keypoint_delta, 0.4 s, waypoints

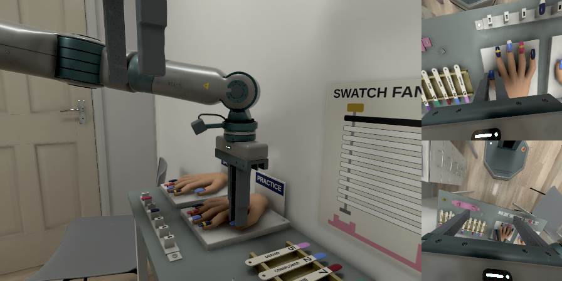R -95 -34 303, 0 100 0, -55 0 84, 128. L 57 244 481, 0 100 0, -42 0 91, 15. Camera 288, 0 17 99, 100 0 0

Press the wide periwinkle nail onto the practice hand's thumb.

R500500500500501500500501500 L499500500495500514507501487
